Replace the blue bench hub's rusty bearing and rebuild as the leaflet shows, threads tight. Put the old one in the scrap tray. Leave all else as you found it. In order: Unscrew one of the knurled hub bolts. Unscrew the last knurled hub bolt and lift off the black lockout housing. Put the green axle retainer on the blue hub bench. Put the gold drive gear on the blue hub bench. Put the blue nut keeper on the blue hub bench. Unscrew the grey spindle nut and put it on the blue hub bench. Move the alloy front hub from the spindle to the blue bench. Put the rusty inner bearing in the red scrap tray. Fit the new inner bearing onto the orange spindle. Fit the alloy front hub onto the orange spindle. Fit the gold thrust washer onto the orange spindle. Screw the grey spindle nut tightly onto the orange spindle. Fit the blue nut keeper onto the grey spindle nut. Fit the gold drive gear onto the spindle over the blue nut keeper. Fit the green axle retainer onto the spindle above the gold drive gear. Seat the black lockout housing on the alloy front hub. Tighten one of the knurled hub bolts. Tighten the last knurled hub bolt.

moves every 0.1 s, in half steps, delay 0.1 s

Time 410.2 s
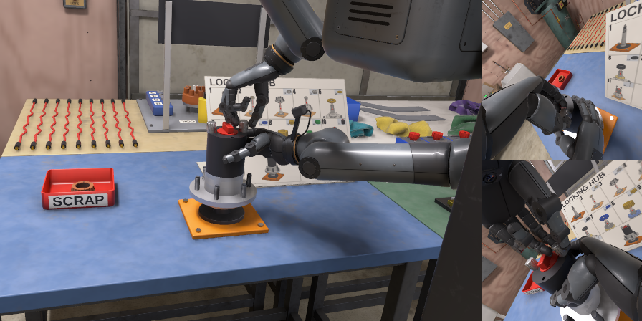C520 R502584485405529487488505599076t510501623i528593625m506595625r483595621e615547412 L510568488499600500598501480018t517471624i525436624m506438624r487460567e484458441

Ri500476499m498487499r500494500 L503500500500510500500i500504500
Ri500476500m498487500 L503498500501524498500i500505500
Ri500476500m498487500 L503498497500552500500t501487497i500505498m500505498r500500499e467494480
Ri500476499m498487499r500493501 L501498498500580500500t503473490i499511495m500511494r500500497e434510460
Ri499476499m498486499 L501498498500598500500t504462482i499518491m500517490
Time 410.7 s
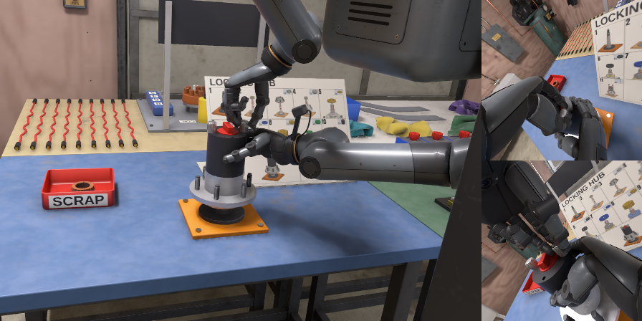C520 R502584485405529487488505599077t510501623i528593625m506595625r483596621e616547412 L511568488499600500591501459013t517471623i525440625m506443624r487460567e481457439

Ri499476499m498486499 L500498497500606500500t504465483r500500497e431494442
Ri499476499m498486499r500494501 L501498498500610500500t504465484i498519492m500517491r500500497
Ri499476499m498487499 L501496498501610498500t504466484r500500497e445486441
Ri499476499m498487499 L501496498501610498500t504467485r500500497
Ri499476499m498486499 L501498498500610500500t504469486i499518493m500516491r500500497
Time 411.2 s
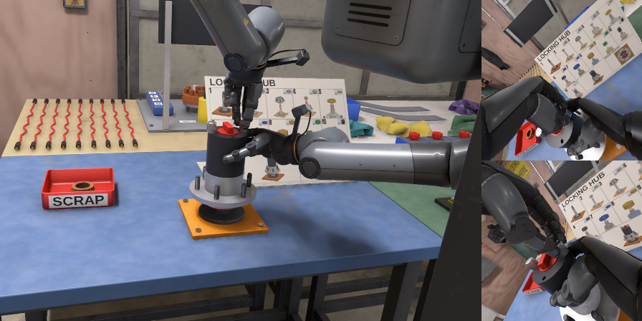C520 R502584485405529487488505599076t510501623i528593625m506595625r483596621e616547412 L511568488500600500516500401009t517467623i525440624m506443624r487460562e464456424

Ri500476500m498487500 L501498498500610500500t504471487i499517493m500515491
Ri500476500m498487500 L500498497499610502500t503472488i499516493m500514492r500499498
Ri500476500m498487500 L497498497499610502500t503473489i499516494r500499498
Ri499476499m498486499 L498498499497610500500t503474490i499515494m500514493
Ri499476499m498486499 L498500499497610497500r500499499
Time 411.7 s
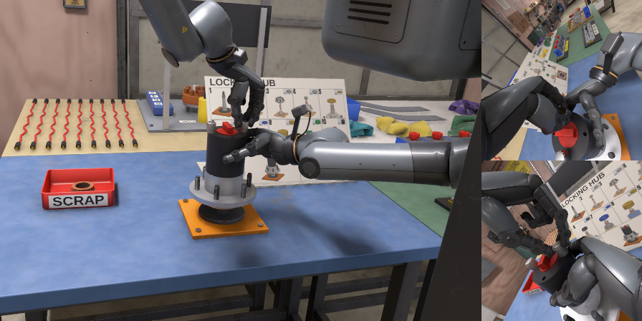C520 R502584485405529488489505599077t510501623i528593625m506595625r483596621e615547411 L511568487499600501422500437009t517467623i525440624m506443624r487459558e456463417

Ri499476499m498486499 L498500499497608497500t503475490m500514493
Ri500476499m498487499 L498500499497608500500
Ri500476499m498487499r500495500 L498500499499610502500t503476490m500513493r500499499
Ri500476499m498487499 L500500500499610502500
Ri500476499m498487499 L500500500499610502500
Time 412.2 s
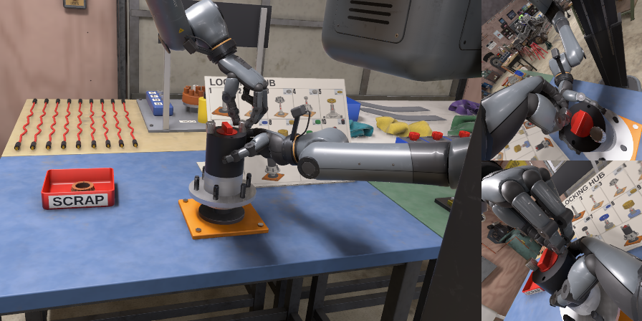C520 R502584485405529488489505599077t510501623i528593625m506595625r483595621e615547411 L510568487500600500406500535009t517467623i525440624m506443624r487458557e467472431

Ri500476499m498487499r500494500 L500498500500610503500
Ri500476499m498487499 L500498500502608501500
Ri500476499m498487499 L500498500499608502500e565504531
Ri500476499m498487499r500493501e505504504 L500498500500598503500t503474490m500514493
Ri500476499m498487499 L500498500502570501500
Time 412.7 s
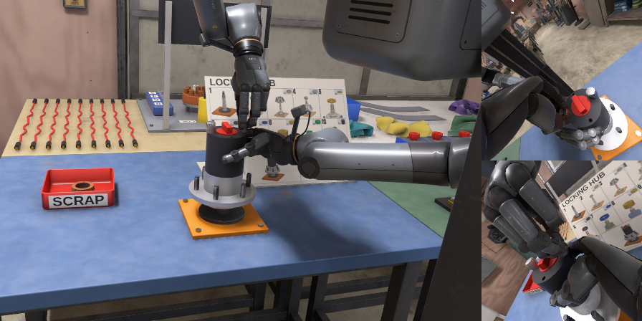C520 R502584485405529488489505599077t510501623i528593625m506595625r483595621e615546411 L511568488501600499483501599009t517467623i525440624m506443624r486457556e487476444

Ri500476499m498487499 L498498499502544501500
Ri500476499m498487499r500494501 L497498500502536501500
Ri500476499m498487499 L497498500502536501500e505494504
Ri500476499m498487499 L500498500502534501500
Ri500476499m498487499 L500498500500546500500
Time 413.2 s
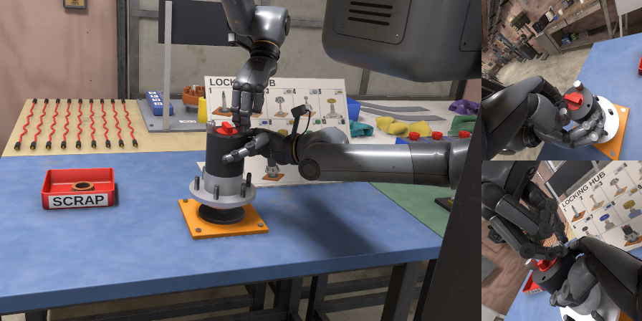C520 R502584485405529487488505599077t510501623i528593625m506595625r483596621e615547412 L511568488500600499530500596009t517468623i525440624m506443624r486457556e492473446

Ri500476499m498487499 L500498500502576501500t504475490i499514495m500513493
Ri500476500m498487500 L500498500502598501500e510454501
Ri500476500m498487500 L500498500502606501500
Ri500476499m498487499 L498498499501608498500e485456490
Ri499475499m498486499r500494500 L500498500501610498500
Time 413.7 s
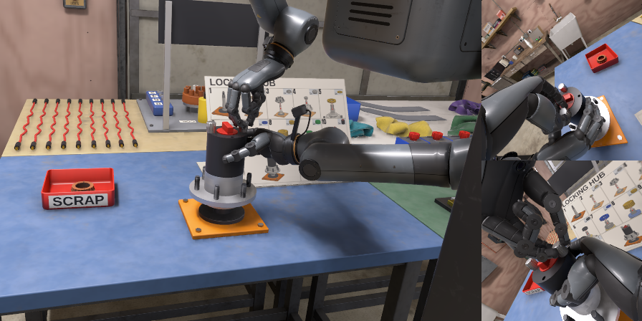C520 R502584485405529487488505599077t510501623i528593625m506595625r483596621e616547412 L511568488500600499588501547009t517468623i525440624m506444624r486457556e495464446

Ri499475499m498486499 L500498500501610498500m500512494
Ri499475499m498486499 L501498498500610500500
Ri499475499m498486499 L501498498500606500500t503475491i499513495
Ri499476499m498486499r500493501 L501498498501596498500
Ri499476499m498486499 L503498497501574498500
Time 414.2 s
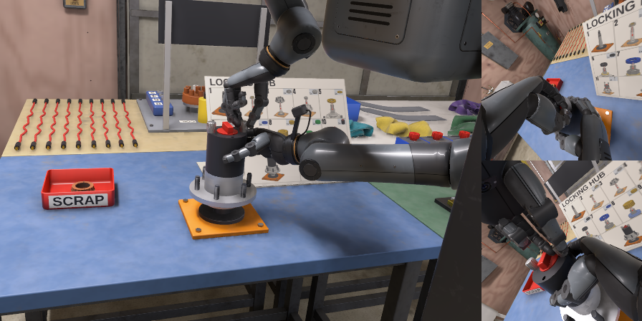C520 R502584485405529487488505599076t510501623i528593625m506595625r483596621e616547412 L510568488499600499585500448009t517468623i525440624m506444624r486457556e490450441

Ri499476499m498486499 L503498497501538498500
Ri499476499m498486499r500494501 Lt502476491m500511494
Ri499476499m498486499
Ri499476499m498486499 Lt502478492i499512496m500510495
Ri499476499m498486499 Lt501485495i499508497m500507496
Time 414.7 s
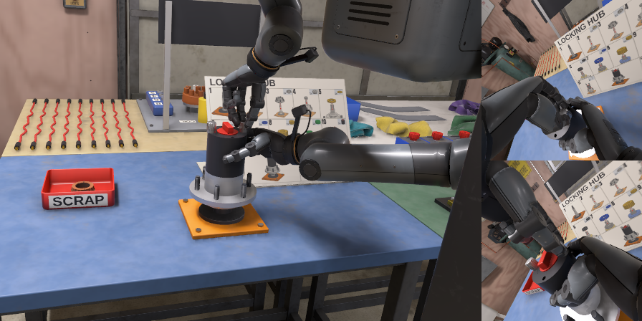C520 R502584485405529487488505599076t510501623i528593625m506595625r483596621e616547412 L510568488500600500563500422009t517468623i525440624m506444624r486457556e488446439

Ri499476499m498486499
Ri499476499m498486499 L503496497i499509497
Ri499476499m498486499 Lt501484495
Ri500476499m498486499 L503496497t502482494i499511496m500509495
Ri500476500m498487500r500495500 Lt502481494
Ri500476500m498487500 Lt502478492i499514495m500512494
Ri500476499m498487499 L503496497t501482494i499511496m500510495
